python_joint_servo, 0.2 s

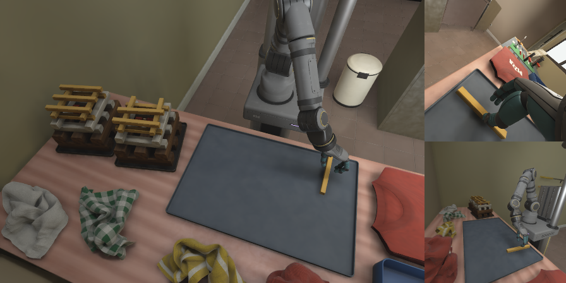R joints 9 16 34 123 45 34 -98, 363 239 55, 0 0 -100, 8 100 0, 27, tips 12 20 104, 17 59 105, 4 59 105. Torso joints 536. Base. Camera 904 56 790, -56 -23 -80, -34 94 -3
arm.servo_j([0.153, 0.282, 0.600, 2.139, 0.778, 0.590, -1.711])
arm.gripper.move(0.027)
arm.move_thumb(0.012, 0.020, 0.104)
arm.move_index(0.017, 0.059, 0.105)
arm.move_middle(0.004, 0.059, 0.105)
torso.move(0.536)
base.move(0.000, 0.000, 0.000)

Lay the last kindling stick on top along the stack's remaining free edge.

arm.servo_j([0.148, 0.324, 0.594, 2.127, 0.771, 0.566, -1.726])
arm.gripper.move(0.026)
arm.move_middle(0.004, 0.058, 0.105)
